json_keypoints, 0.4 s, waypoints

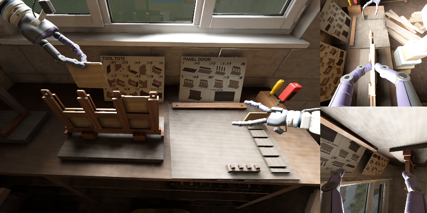R 491 -362 220, 60 66 -46, -76 64 -8, 126, tips 0 -75 146, 0 74 146. L 485 241 460, -2 -63 -78, -100 3 1, 1, tips 0 9 144, 0 -8 146. Base. Head 0 46. Camera 97 -1 667, 69 0 -72, 0 -100 0
{"right": {"points": [419.2, -441.0, 275.6, 546.8, -409.1, 226.2, 435.3, -315.5, 214.6], "thumb": [0.0, -74.6, 146.0], "index": [0.0, 74.0, 146.4]}, "left": {"points": [487.5, 316.2, 553.6, 474.1, 240.8, 460.6, 494.9, 240.3, 460.4], "thumb": [0.0, 9.1, 144.5], "index": [0.0, -8.2, 145.9]}, "base": [0.0, 0.0, 0.000], "head": [-0.002, 0.800]}

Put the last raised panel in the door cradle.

{"right": {"points": [415.4, -504.9, 227.4, 541.6, -537.5, 175.0, 490.2, -400.9, 169.7], "thumb": [0.0, -74.2, 146.0], "index": [0.0, 74.4, 146.4]}, "left": {"points": [497.5, 313.6, 539.3, 485.0, 239.0, 445.6, 505.0, 238.4, 445.6], "thumb": [0.0, -19.1, 125.8], "index": [0.0, 34.4, 112.5]}, "base": [0.1, 0.0, 0.000]}
